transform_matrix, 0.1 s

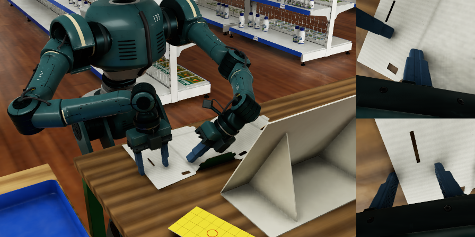R 443 -201 15, 1 7 -100, 19 98 7, 61. L 481 -95 17, -46 -51 -73, -8 84 -54, 0. Base. Camera 1284 -762 665, -71 55 -45, 62 78 -2
right matrix: -0.982 0.190 0.014 0.443 0.190 0.979 0.072 -0.201 0.000 0.073 -0.997 0.015; gripper: 0.061
left matrix: -0.885 -0.075 -0.459 0.481 0.192 0.839 -0.509 -0.095 0.423 -0.539 -0.729 0.017; gripper: 0.000
base: 0.000 0.000 0.000

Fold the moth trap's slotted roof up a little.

right matrix: -0.982 0.190 0.015 0.444 0.191 0.977 0.097 -0.197 0.003 0.098 -0.995 0.019; gripper: 0.060
left matrix: -0.885 -0.077 -0.459 0.480 0.182 0.850 -0.494 -0.095 0.428 -0.521 -0.739 0.002
